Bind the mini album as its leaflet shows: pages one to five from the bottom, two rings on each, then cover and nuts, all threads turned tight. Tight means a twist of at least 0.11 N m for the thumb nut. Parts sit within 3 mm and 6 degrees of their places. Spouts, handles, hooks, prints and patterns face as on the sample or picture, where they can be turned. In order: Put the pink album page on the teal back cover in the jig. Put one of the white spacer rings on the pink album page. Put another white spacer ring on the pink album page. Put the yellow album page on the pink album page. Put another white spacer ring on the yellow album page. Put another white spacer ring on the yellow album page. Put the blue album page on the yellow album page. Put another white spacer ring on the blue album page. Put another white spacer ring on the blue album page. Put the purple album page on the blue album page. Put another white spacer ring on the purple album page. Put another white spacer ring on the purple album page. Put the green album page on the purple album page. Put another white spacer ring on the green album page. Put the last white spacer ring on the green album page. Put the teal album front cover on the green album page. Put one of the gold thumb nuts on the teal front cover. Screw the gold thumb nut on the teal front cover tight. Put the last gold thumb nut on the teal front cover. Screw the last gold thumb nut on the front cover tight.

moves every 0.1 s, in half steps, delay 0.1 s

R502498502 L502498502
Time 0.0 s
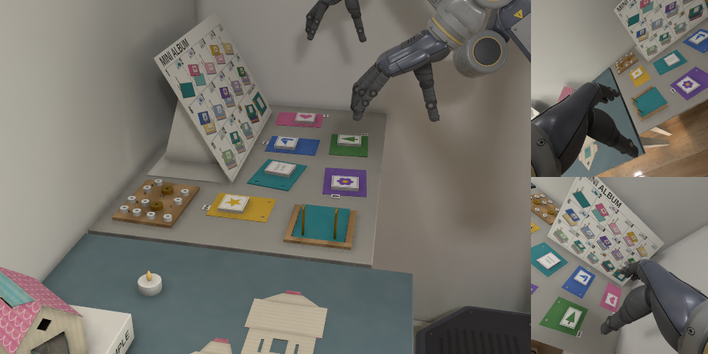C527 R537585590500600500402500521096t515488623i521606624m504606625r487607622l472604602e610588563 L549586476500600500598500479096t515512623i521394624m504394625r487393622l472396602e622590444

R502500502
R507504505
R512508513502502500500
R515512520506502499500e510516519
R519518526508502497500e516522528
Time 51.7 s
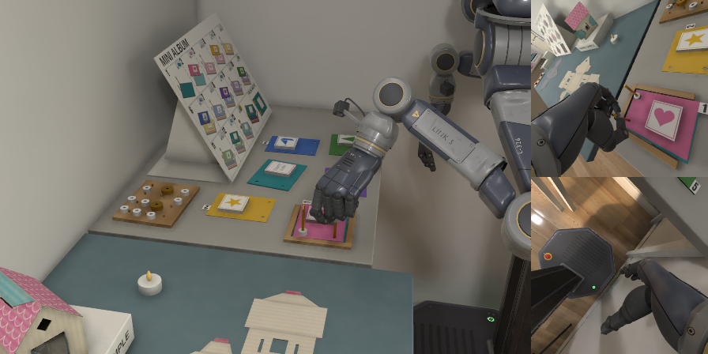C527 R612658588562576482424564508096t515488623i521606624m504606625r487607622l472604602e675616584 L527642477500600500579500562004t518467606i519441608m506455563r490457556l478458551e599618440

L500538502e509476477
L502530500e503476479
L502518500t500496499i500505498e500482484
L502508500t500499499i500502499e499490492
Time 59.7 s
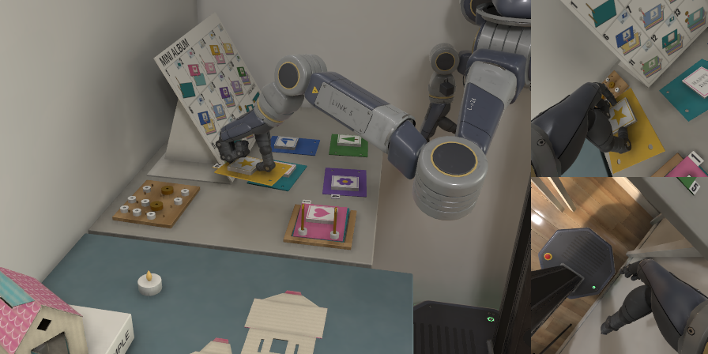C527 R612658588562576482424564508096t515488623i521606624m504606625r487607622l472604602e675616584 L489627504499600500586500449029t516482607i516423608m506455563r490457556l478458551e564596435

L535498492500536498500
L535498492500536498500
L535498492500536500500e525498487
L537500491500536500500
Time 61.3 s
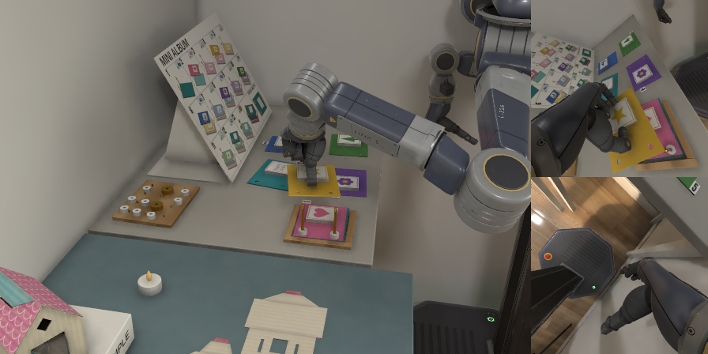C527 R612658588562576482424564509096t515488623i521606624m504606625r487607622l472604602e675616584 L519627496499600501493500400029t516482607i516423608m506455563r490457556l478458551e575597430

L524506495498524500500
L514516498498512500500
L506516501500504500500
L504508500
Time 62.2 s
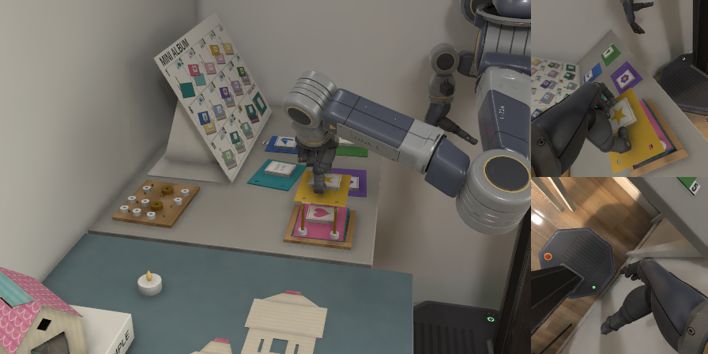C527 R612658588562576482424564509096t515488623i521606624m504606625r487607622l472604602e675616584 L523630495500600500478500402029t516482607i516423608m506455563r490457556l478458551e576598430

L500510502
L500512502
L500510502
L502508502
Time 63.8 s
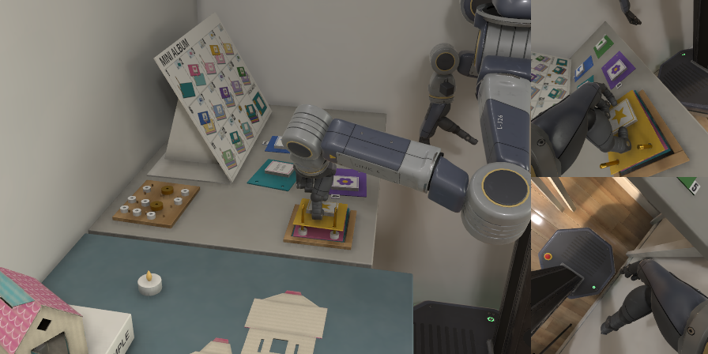C527 R612658588562576482424564509096t515488623i521606624m504606625r487607622l472604602e675616584 L523644495500600501478501402029t516482607i516423608m506455563r490457556l478458551e579604432

L502506500t500498500i501502500
L502502500t500501500i500499502
L500500500t499502500i499497505
L502496500t499503502i499496507
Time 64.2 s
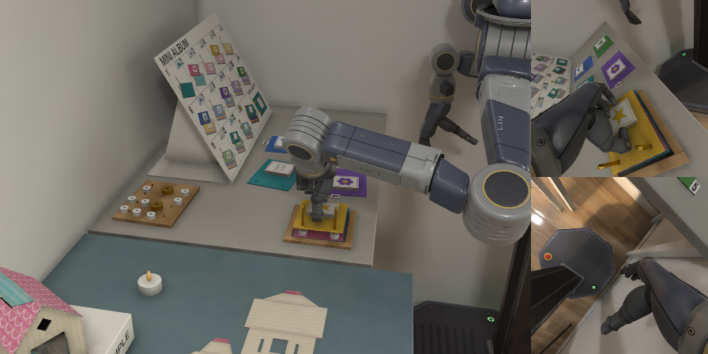C527 R612658588562576482424564509096t515488623i521606624m504606625r487607622l472604602e675616584 L523645495500600501478501402031t516484607i516422609m506455563r490457556l478458551e579604433

L502492500t499503502i500497507
L502486500t499505506i500498505m500500501r500501501l500500501
L502482502i500498503
L500480502i499500499m500501505r500501502l500500502
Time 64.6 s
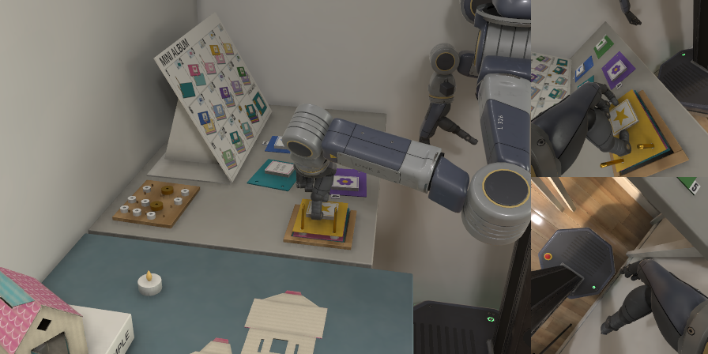C527 R612658588562576482424564509096t515488623i521606624m504606625r487607622l472604602e674616584 L523642495500600500478500402038t514489613i515418617m506455563r490458556l478458552e578603432

L500486502t501500501i500500498m500502507r500502506l501502504
L502494502m500502508l501501503
Li500499499m500500506r500501503l501502505
Lm500500504r500500502
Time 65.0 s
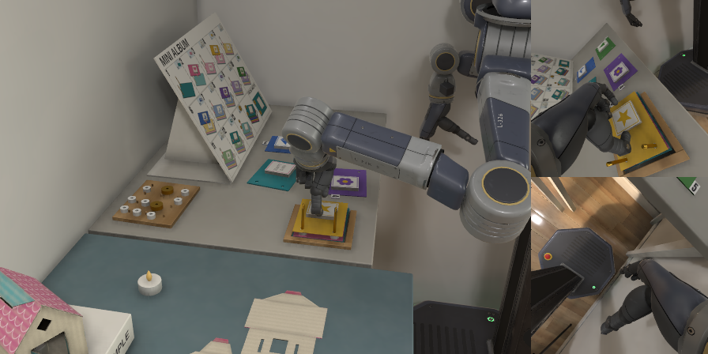C527 R612658588562576482424564509096t515488623i521606624m504606625r487607622l472604602e674616584 L523640495500600500478500402037t515489614i515418615m506457572r490460562l478460555e578603432

L502498502r500500502
L502486502500500498500l500500502
L500468500500500496500m500500501r500500502
L500446500498500496500r500500502e479468491
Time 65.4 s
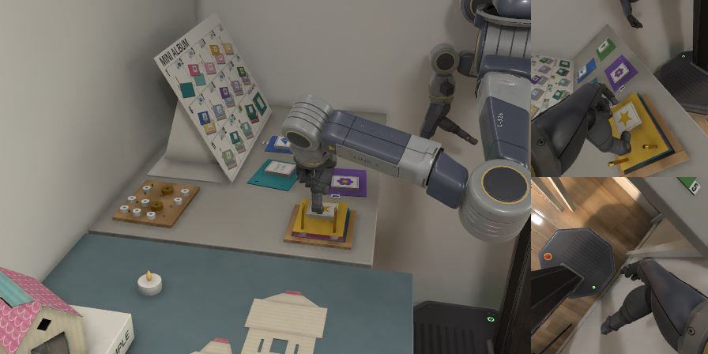C527 R612658588562576482424564509096t515488623i521606624m504606625r487607622l472604602e674616584 L523637495501600500478500402037t515489614i515417614m506457574r490460564l478461559e576601432

L496432502498498496500t500497495i500504494r500500502l501500501e474460489
L480444504500488496500t502488493i502512494e473470495
L461466507500474496500i502511495e476482501
L449486508500466496500t501490497i501510498e478490505
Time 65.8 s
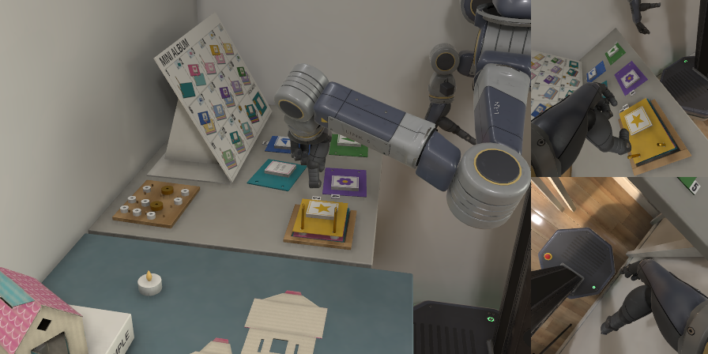C527 R612658588562576482424564508096t515488623i521606624m504606625r487607622l472604602e675616584 L518626496504600499488500401023t517480608i517427609m506457574r490460566l479461560e571595430

L445500509500464496500t501492499i501506499e481496506
L445504509501464496500t499502499i500502499e481498508
L445502509502462498500t500501499i501503499m500500498r500500499l500500499e483498508
L445502509500462498500t500500499i500502500m499500500r500500501l500501500e483498508
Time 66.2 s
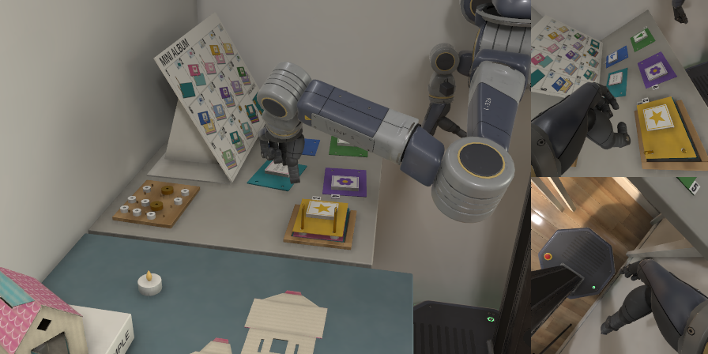C527 R612658588562576482424564509096t515488623i521606624m504606625r487607622l472604602e675616584 L506626497508600502516500401018t516477606i517432607m506457574r490460566l479461560e566594432

L447504509500464498500t501497500e481496508
L446504507502464498500t501496500m500500501r500500501
L446504507502464498500t500499500i500502500
L447502509502464498500t500497499i501504498m501500498r500500498l500499498
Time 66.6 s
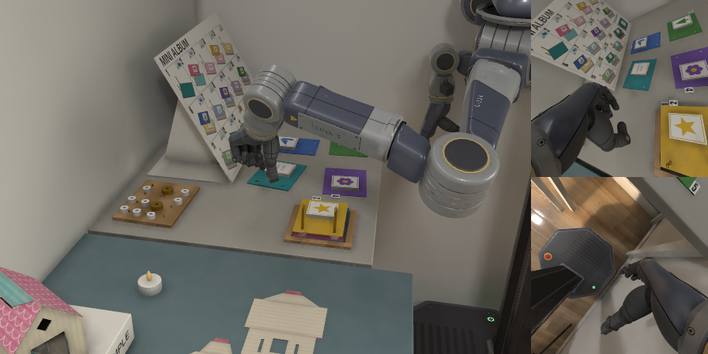C527 R612658588562576482424564509096t515488623i521606624m504606625r487607622l472604602e675616584 L493627499510599505543500410013t517473606i517434608m506457574r490460566l479462560e562593434

L447502509502464498500t499500500i500501500m500500501r500500499l500499500
L446504507502464498500t500499500i500499500m500500501e477490511
L447504509502464498500t500500501r500500501
L447502509502462498500
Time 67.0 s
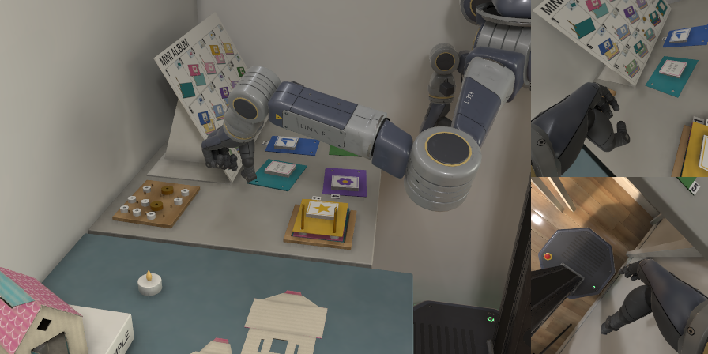C527 R612658588562576482424564509096t515488623i521606624m504606625r487607622l472604602e675616584 L481628501511599509566500425012t517472606i518435607m506457574r490460565l478461560e557592437

L447502509502462498500
L447502509502464500500
L446502507504464500500e476490515
L446502507504464500500
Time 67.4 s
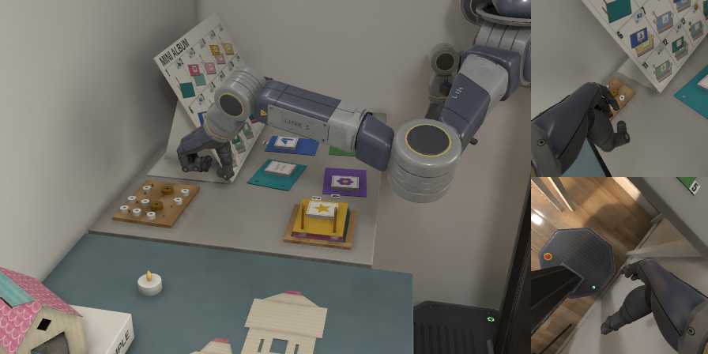C527 R612658588562576482424564509096t515488623i521606624m504606625r487607622l472604602e675616584 L468629503509599514584500446012t517472606i518434607m506457574r490460566l478461560e551590441

L449502508502464500500
L449502508502464500500
L447502509504462500500
L447504509504462500500e469486528
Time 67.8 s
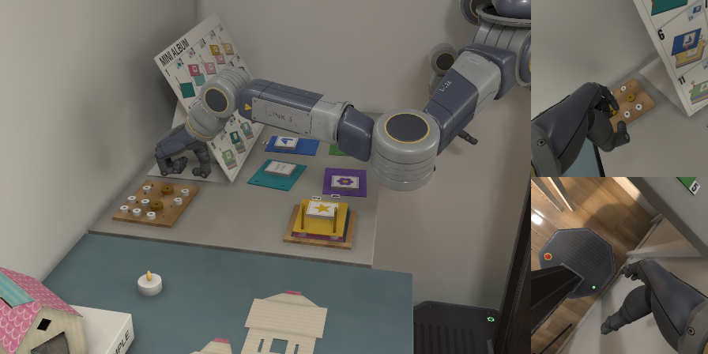C527 R612658588562576482424564509096t515488623i521606624m504606625r487607622l472604602e675616584 L456630504506598519596500472012t517472606i518434607m506457574r490460566l478461560e545588446

L449504508504464500500
L449502508504464501500
L447500509504462501500
L447502509502462502500
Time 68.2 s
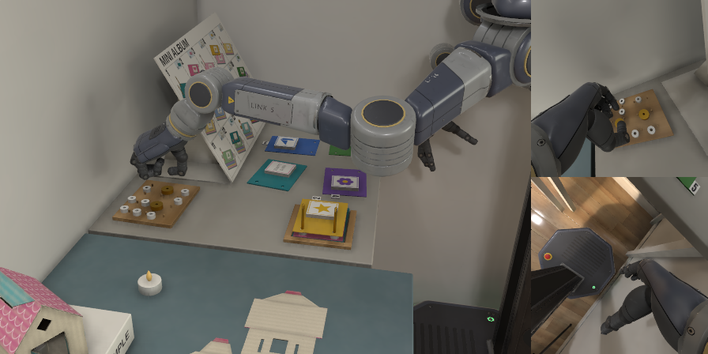C527 R612658588562576482424564509096t515488623i521606624m504606625r487607622l472604602e675616584 L444631506500597523600500499012t517472606i518434607m506457574r490460566l478461560e538586454

L449504508500464500500
L453508508500466500500
L457514507500470502500e470488552
L470528506498478502500
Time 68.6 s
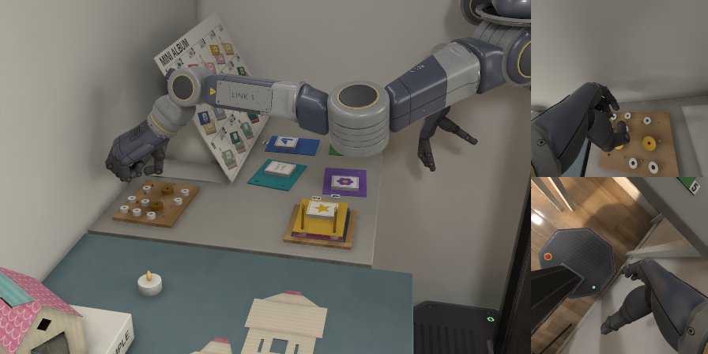C527 R612658588562576482424564508096t515488623i521606624m504606625r487607622l472604602e675616584 L432634508495597523597499525012t517472606i518434607m506457574r490460566l478461560e531583465

L484538504498488500500
L496540502500494500500
L500530500
L502516500
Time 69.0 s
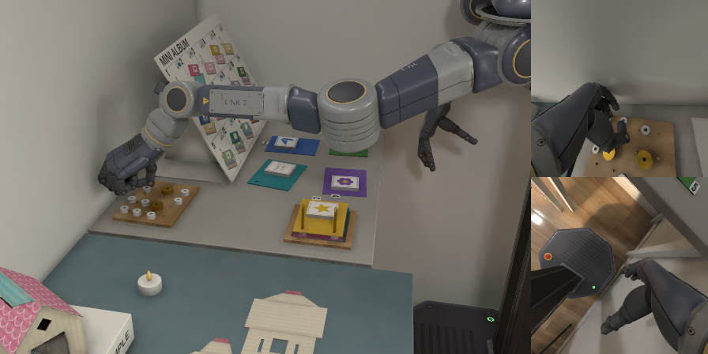C527 R612658588562576482424564508096t515488623i521606624m504606625r487607622l472604602e675616584 L430642508493597523595500531012t517472606i518434607m506457574r490460566l478461560e530586470

hold
hold
L502498500
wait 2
L502500500500496500500
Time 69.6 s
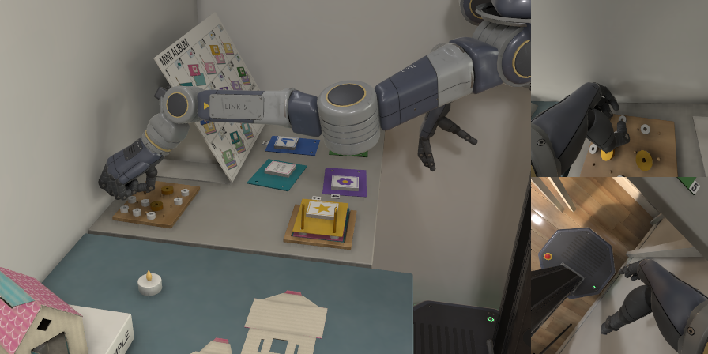C527 R612658588562576482424564508096t515488623i521606624m504606625r487607622l472604602e675616584 L430643508493597523595500531012t517472606i518434607m506457574r490460566l478461560e530586470

L502502502500492500500
L504506501500490500500
L504506501500488500500
L504508501498490500500
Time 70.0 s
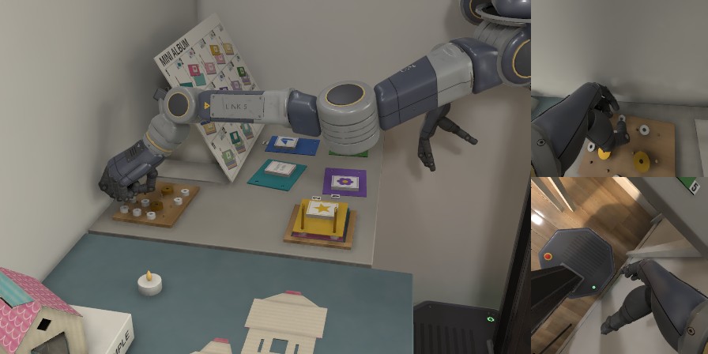C527 R612658588562576482424564508096t515488623i521606624m504606625r487607622l472604602e675616584 L430644508491597522593500538012t517472606i518434607m506457574r490460566l478461560e530587471

L504512500498492500500
L502514500
L502512500
L502506500
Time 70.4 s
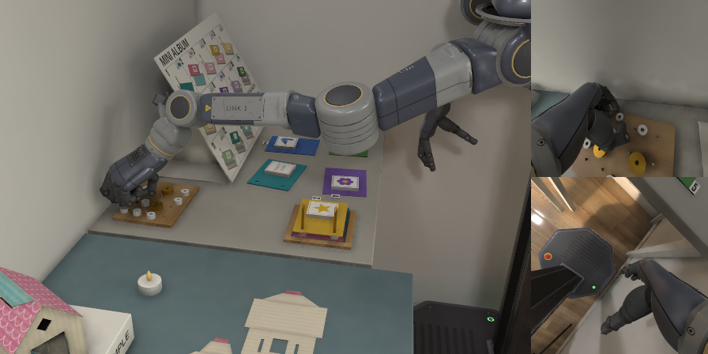C527 R612658588562576482424564508096t515488623i521606624m504606625r487607622l472604602e675616584 L430647508491597521591500541012t517472606i518434607m506457574r490460566l478461560e530588472

hold
L502498502
Lt500496500i500504500
Lt500495500
Li500505501
Li500505500
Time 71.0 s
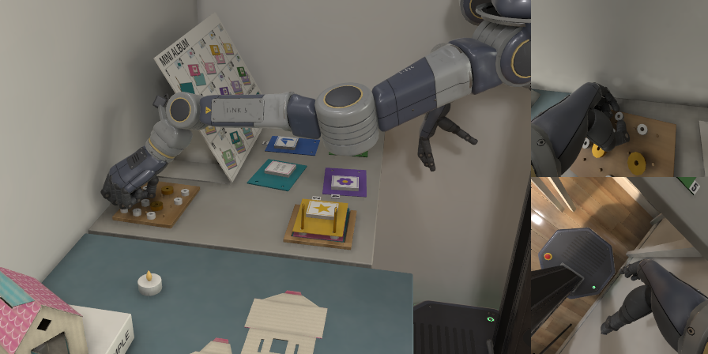C527 R612658588562576482424564508096t515488623i521606624m504606625r487607622l472604602e675616584 L430647508491597521591500541007t517469607i518437608m506457574r490460566l478461560e530588472

Lt500498500
Lt500502499i500501499
Lt501499498i501502498m500500498r500500499l501500499
Lt501497497i501505497m500500497r500500497l501500497
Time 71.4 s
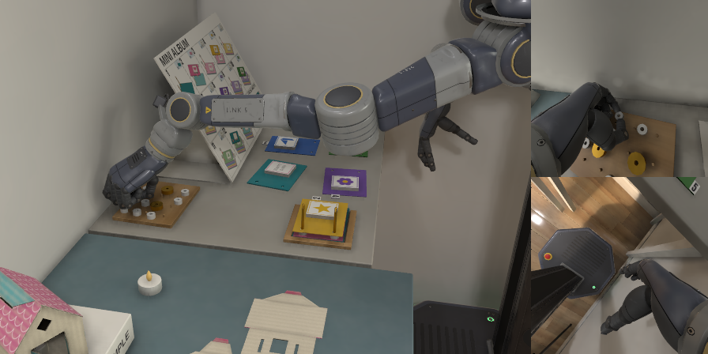C527 R612658588562576482424564508096t515488623i521606624m504606625r487607622l472604602e675616584 L430647508491597521591500541005t517469606i518440608m506457574r490460566l478461560e530588472

Lt501495498m500500497
Lt500495498i501506498m500500497r500500497
Lm500500497r500500497l501500498
Lt500495498i501506498m500500497l501500498
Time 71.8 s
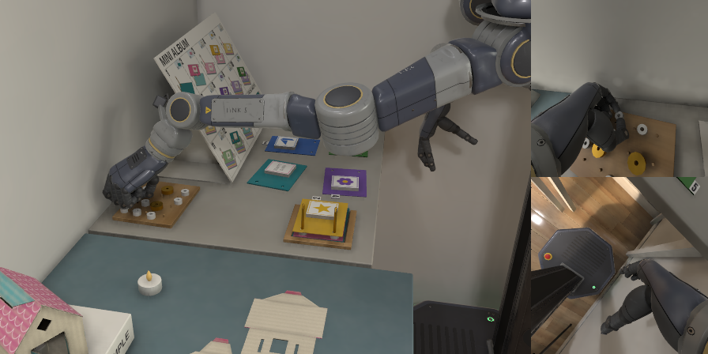C527 R612658588562576482424564508096t515488623i521606624m504606625r487607622l472604602e675616584 L430647508491597521591500541003t518467606i518441607m506457571r490460563l479461557e530588472

Lm500500497r500500497l500500498
L502496500i501507497m500500497r500500497l500500498
L502486500
L504470500m500500497r500499497l500499498
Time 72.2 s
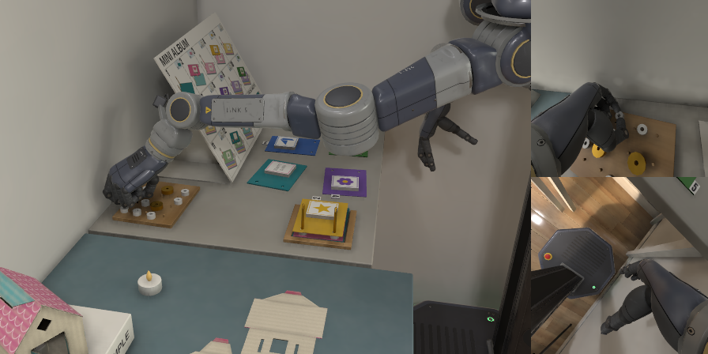C527 R612658588562576482424564508096t515488623i521606624m504606625r487607622l472604602e675616584 L430647508491597521591500541003t518467606i518441608m506457567r490460559l479460554e530588472

L510448499500502500500e501472478
L521434493500506500500
L548442484500518500500m500499498r500499499l500499498
L575460475500528500500
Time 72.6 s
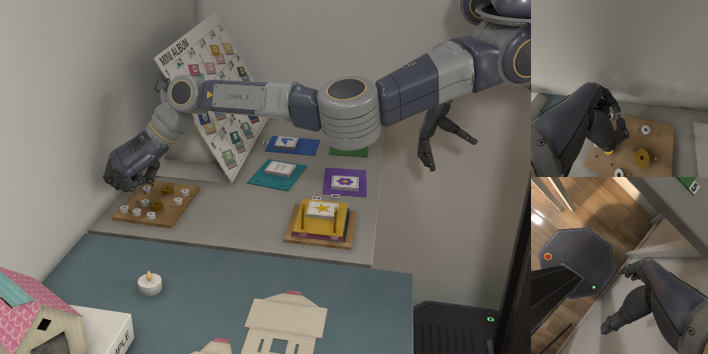C527 R612658588562576482424564508096t515488623i521606624m504606625r487607622l472604602e675615584 L433636507491597521593500537003t518467606i518441608m506457564r490459557l478459552e532583462

L591478469502534500500e559510406
L595488470502538500500m500499499r499499499e568514413
L595492470500538498500e573514422
L595492470500538498500e574512432
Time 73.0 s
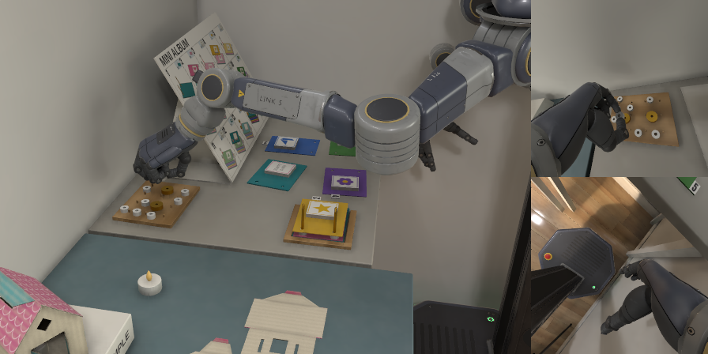C527 R612658588562576482424564509096t515488623i521606624m504606625r487607622l472604602e675616584 L453631500496597523599501513004t518467606i518441608m506455563r490458556l478459551e547586443

L595492470502538498500e577512440
L595492470502538500500e578512448
L595492470500536500500e579510454
L595492472500536498500e578512462
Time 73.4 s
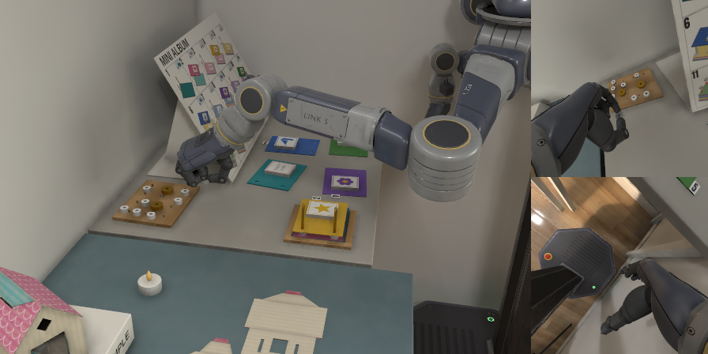C527 R612658588562576482424564508096t515488623i521606624m504606625r487607622l472604602e675616584 L473629493503597523599501485004t518467606i518441608m506455562r490458556l478459551e564588431

L595492472502538498500e577512470
L595492470502538498500e581512474
L595492470500538500500e578510480
L593492472500538500500
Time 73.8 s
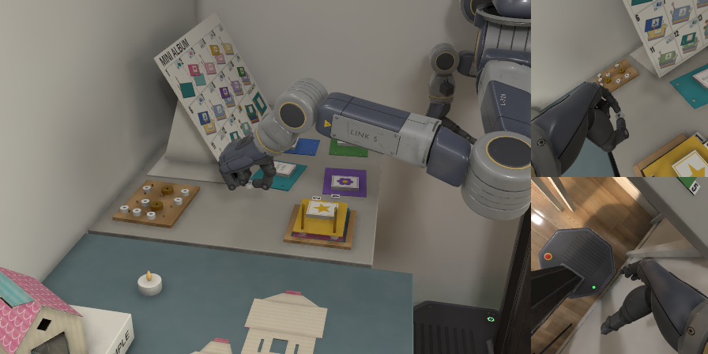C527 R612658588562576482424564509096t515488623i521606624m504606625r487607622l472604602e674616584 L494628487509597521591500459004t518467606i518441608m506455562r490458556l478459551e582590425

L586492475500534498500
L572496479500528498500
L547508486502518498500
L521516493502510500500
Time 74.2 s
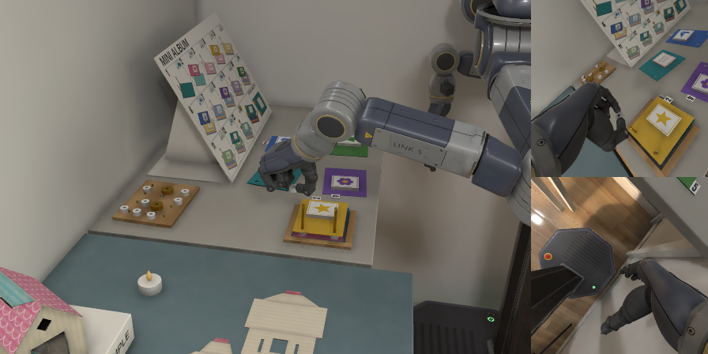C527 R612658588562576482424564509096t515488623i521606624m504606625r487607622l472604602e674616584 L512627481514597518579500439004t518467606i518441608m506455562r490458556l478459551e594593425

L508512499
hold
hold
Lt499496498r500499500
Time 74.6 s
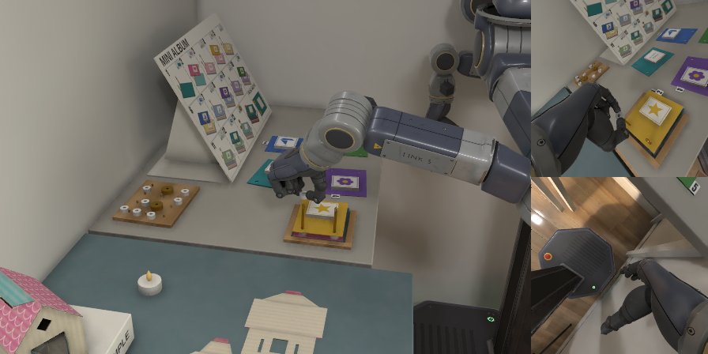C527 R612658588562576482424564509096t515488623i521606624m504606625r487607622l472604602e675616584 L513629481514597519578501437004t518467606i518441608m506455562r490458556l478459551e595595425

L500500502
L500508502
L500514502e500500500
L500514500
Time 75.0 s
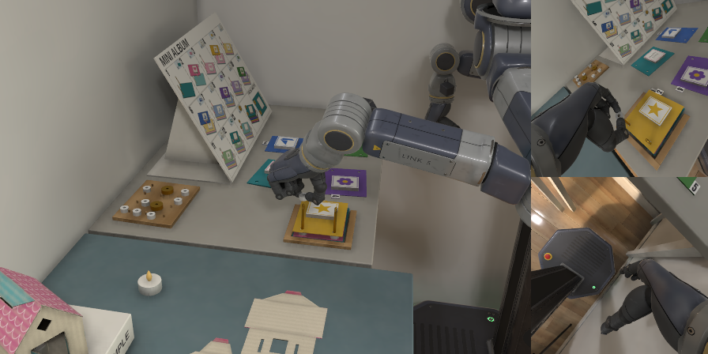C527 R612658588562576482424564509096t515488623i521606624m504606625r487607622l472604602e675616584 L513631481515597519578500437004t518467606i518441608m506455562r490457556l478459551e595595425

L500510500
L502508502
L502508502
hold
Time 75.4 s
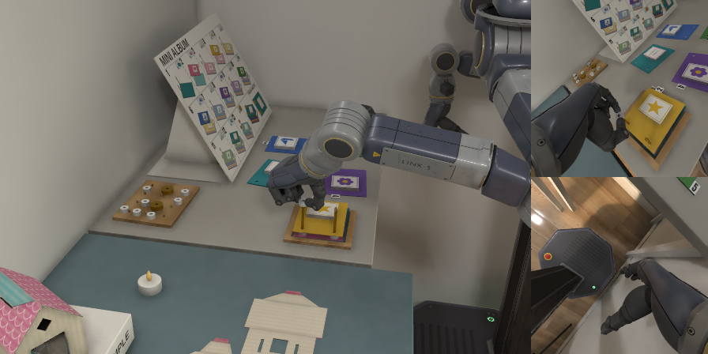C527 R612658588562576482424564509096t515488623i521606624m504606625r487607622l472604602e674616584 L513633481514597519578500437004t518467606i518441608m506455562r490457556l478459551e595596425

hold
hold
L502508502
L502520502
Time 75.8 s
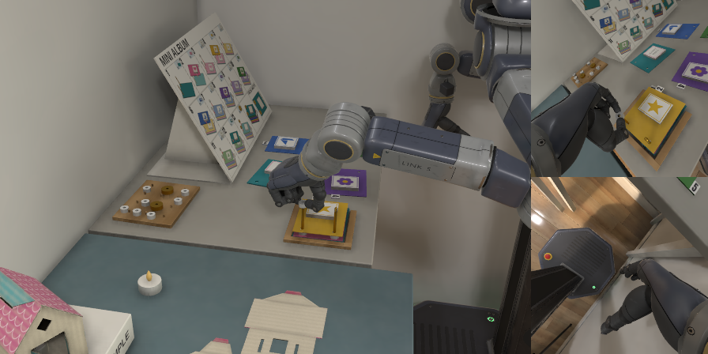C527 R612658588562576482424564509096t515488623i521606624m504606625r487607622l472604602e674616584 L513634481515597519578500437004t518467606i518441608m506455562r490457556l478459551e595596426

L500530502
L500534502
L502534502
L502530500
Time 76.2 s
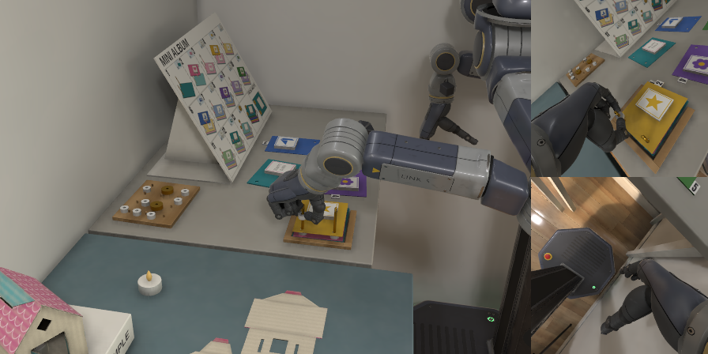C527 R612658588562576482424564509096t515488623i521606624m504606625r487607622l472604602e674616584 L513642481515597519578500437004t518467606i518441608m506455562r490457556l478459551e596600428

L502522502i502507495
L500514502t499497499i501506497e500498500
Lt500499500i500502499e498494498
Lt500501500i499499500
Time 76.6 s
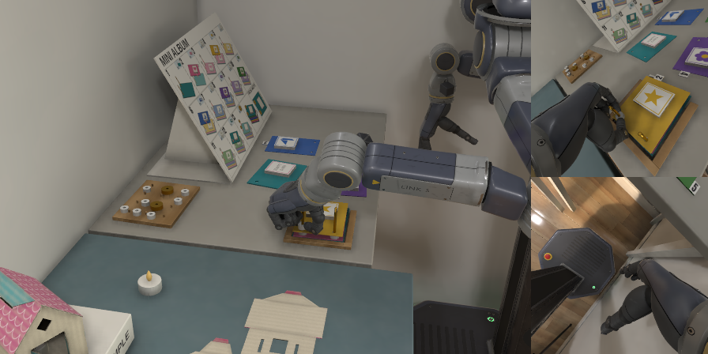C527 R612658588562576482424564509096t515488623i521606624m504606625r487607622l472604602e675616584 L513646481515597519578500437004t518467606i518441608m506455562r490457556l478459551e597601428

Lt500502500i499498500
Lt500504501i500496500
Lt500504501i500496500
Lt500503500i500496500m500501502r500501501l500501501
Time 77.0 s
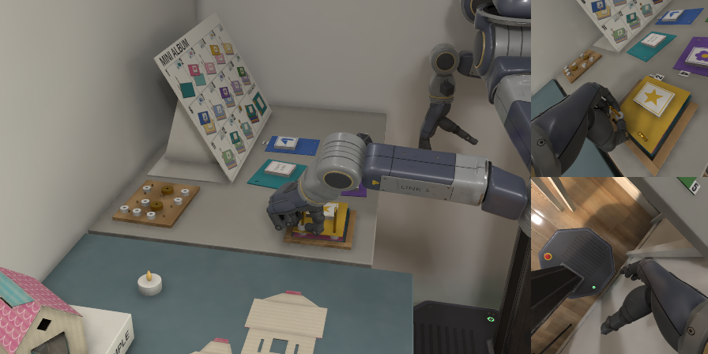C527 R612658588562576482424564509096t515488623i521606624m504606625r487607622l472604602e675616584 L513645481515597519578500437010t518471607i518437608m506455562r490457556l478459551e597601428

Lt500500499m500501506r500502504l501502503
Lm500500507r500501504l501502505
Lm500500506r500501507
Lm500500506
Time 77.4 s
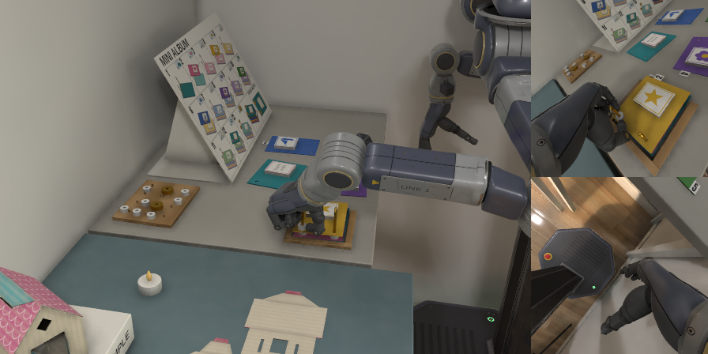C527 R612658588562576482424564509096t515488623i521606624m504606625r487607622l472604602e675616584 L513645481515597519578500437011t518471606i518435608m506456569r490459561l479461555e597601428

Lm500501505r500501505l500499503
Lr500500502l500500504
L502496502r500500502l500500503
L502486502496500500500
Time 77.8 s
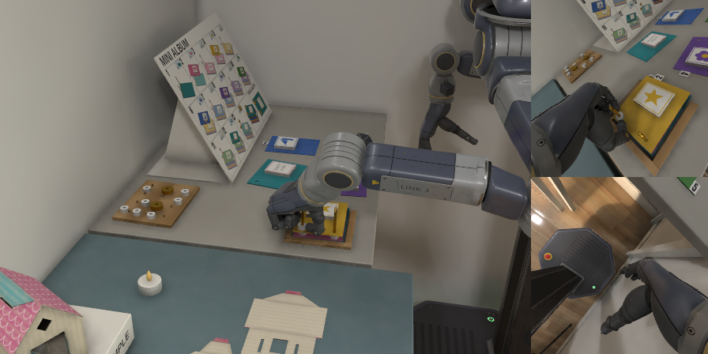C527 R612658588562576482424564509096t515488623i521606624m504606625r487607622l472604602e675616584 L513645481515597519578500437010t518471606i518435608m506457574r490460565l478461559e597601428

L502472502494500503500
L502450502495500505500
L499432504495500505500
L481432512495496505500
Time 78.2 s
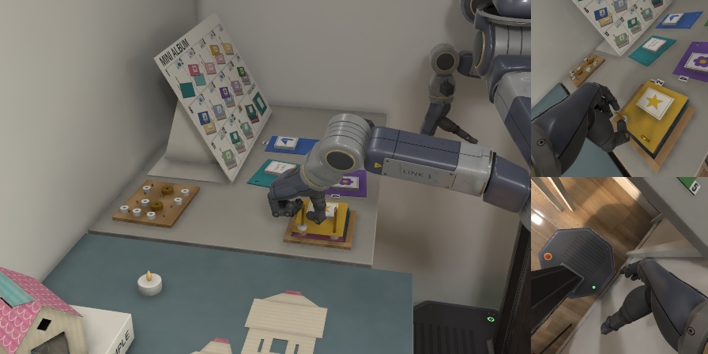C527 R612658588562576482424564509096t515488623i521606624m504606625r487607622l472604602e675616584 L513635481512598514578500437010t518471606i518435608m506457574r490460566l478461559e596596426

L460446521495490505500t499501500i499499499e454462488
L435470530495482505500
L416490537495478505500
L408500542494476503500t500501500
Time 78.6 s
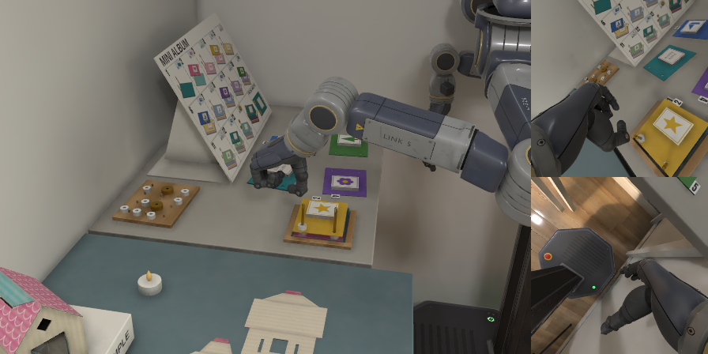C527 R612658588562576483424564509096t515488623i521606624m504606625r487607622l472604602e675616584 L499628486507599511585500447011t517472606i517434607m506457574r490460566l478461559e581590425

L408500542492476503500e406478524
L408498542493476505500e409476529
L408498542493476505500e410480539
L408500542493476505500e413482547
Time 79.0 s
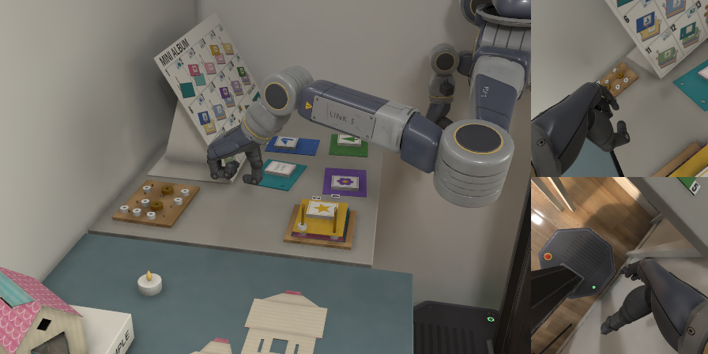C527 R612658588562576483424564509096t515488623i521606624m504606625r487607622l472604602e675616584 L478628495504600507593499463012t517472606i517434607m506457574r490460566l478461559e561585432

L408500542493476505500e416480555
L412504539492476503500e425486560
L420510536492478503500e433488563
L441524527492484503500e452496552
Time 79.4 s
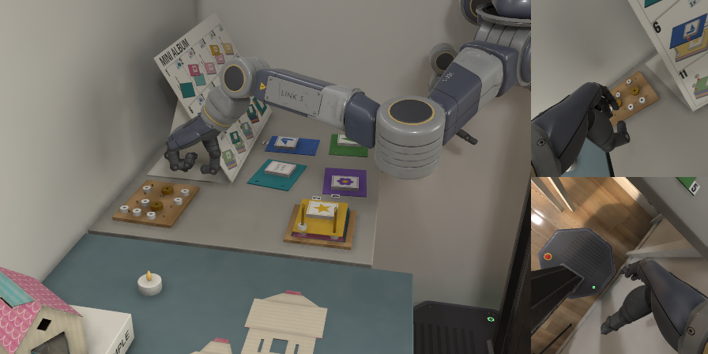C527 R612658588562576482424564509096t515488623i521606624m504606625r487607622l472604602e675616584 L459629504502600503598499479012t517472606i517434607m506457574r490460566l478461559e543582445

L464536517494490503500e472506536
L483544506496494502500
L494546503
L500542500
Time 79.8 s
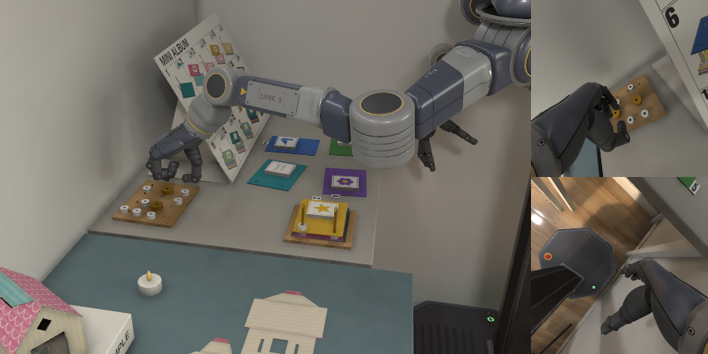C527 R612658588562576482424564509096t515488623i521606624m504606625r487607622l472604602e675616584 L453638506500600500599500484012t517472606i517434607m506457574r490460566l478461559e539585451

L500532500
L502516500
hold
hold
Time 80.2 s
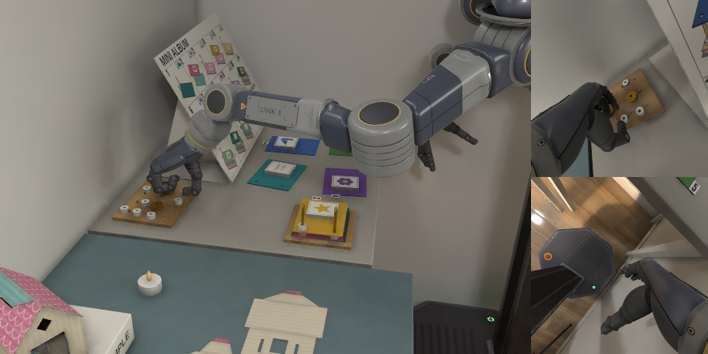C527 R612658588562576482424564508096t515488623i521606624m504606625r487607622l472604602e675616584 L453643506500600500599500484012t517472606i517434607m506457574r490460566l478461559e540587452

hold
L502506502
L502514502
L502514502
L502512500
